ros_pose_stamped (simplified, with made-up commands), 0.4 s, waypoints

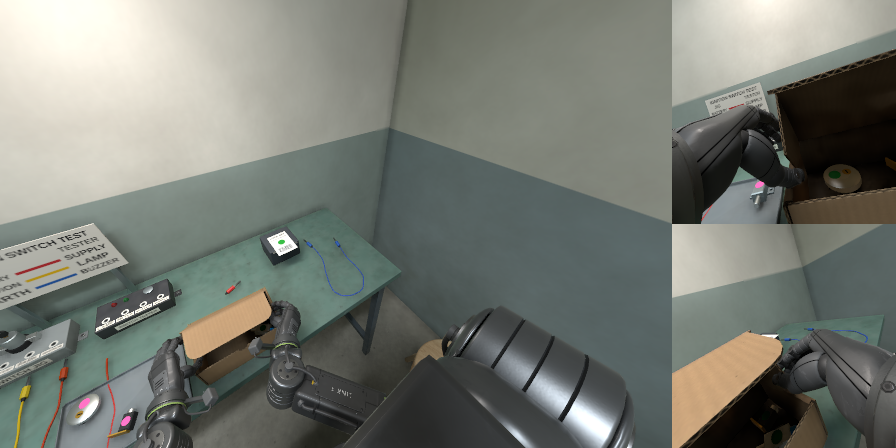R 478 -114 938, 88 21 -42, 28 -95 12, 0, tips 13 34 104, 18 47 105, 4 45 106, -10 40 102, -23 41 92. L 509 88 926, 62 -38 -69, -78 -22 -58, 49, tips 12 -9 104, 18 -71 105, 4 -69 105, -11 -70 102, -23 -71 92. Base. Camera 119 -52 1504, 61 -47 -64, -61 -79 0
right_pose: {position: {x: 0.4778, y: -0.1145, z: 0.9383}, orientation: {x: -0.830, y: -0.154, z: -0.536, w: 0.025}}
right_gripper: {position: 0.0000}
right_thumb: {thumb_x: 0.0132, thumb_y: 0.0341, thumb_z: 0.1045}
right_index: {index_x: 0.0181, index_y: 0.0466, index_z: 0.1054}
right_middle: {middle_x: 0.0039, middle_y: 0.0447, middle_z: 0.1055}
right_ring: {ring_x: -0.0101, ring_y: 0.0397, ring_z: 0.1017}
right_little: {little_x: -0.0235, little_y: 0.0413, little_z: 0.0917}
left_pose: {position: {x: 0.5088, y: 0.0877, z: 0.9257}, orientation: {x: -0.676, y: 0.621, z: -0.390, w: 0.075}}
left_gripper: {position: 0.0487}
left_thumb: {thumb_x: 0.0124, thumb_y: -0.0089, thumb_z: 0.1042}
left_index: {index_x: 0.0185, index_y: -0.0710, index_z: 0.1052}
left_middle: {middle_x: 0.0036, middle_y: -0.0694, middle_z: 0.1055}
left_ring: {ring_x: -0.0105, ring_y: -0.0701, ring_z: 0.1022}
left_little: {little_x: -0.0230, little_y: -0.0715, little_z: 0.0919}
base: {forward: 0.0000, left: 0.0000, turn_left: 0.000}

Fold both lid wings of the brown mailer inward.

right_pose: {position: {x: 0.4756, y: -0.1145, z: 0.9294}, orientation: {x: -0.827, y: -0.160, z: -0.538, w: 0.019}}
right_gripper: {position: 0.0006}
right_thumb: {thumb_x: 0.0113, thumb_y: 0.0475, thumb_z: 0.0992}
right_index: {index_x: 0.0172, index_y: 0.0370, index_z: 0.1019}
right_middle: {middle_x: 0.0037, middle_y: 0.0416, middle_z: 0.1038}
right_ring: {ring_x: -0.0101, ring_y: 0.0396, ring_z: 0.1016}
right_little: {little_x: -0.0232, little_y: 0.0419, little_z: 0.0917}
left_pose: {position: {x: 0.5093, y: 0.0882, z: 0.9254}, orientation: {x: -0.683, y: 0.614, z: -0.389, w: 0.078}}
left_gripper: {position: 0.0482}
left_thumb: {thumb_x: 0.0125, thumb_y: -0.0089, thumb_z: 0.1036}
left_index: {index_x: 0.0181, index_y: -0.0705, index_z: 0.1052}
left_middle: {middle_x: 0.0036, middle_y: -0.0693, middle_z: 0.1055}
left_ring: {ring_x: -0.0105, ring_y: -0.0703, ring_z: 0.1023}
left_little: {little_x: -0.0229, little_y: -0.0706, little_z: 0.0913}
base: {forward: 0.0001, left: -0.0001, turn_left: 0.000}
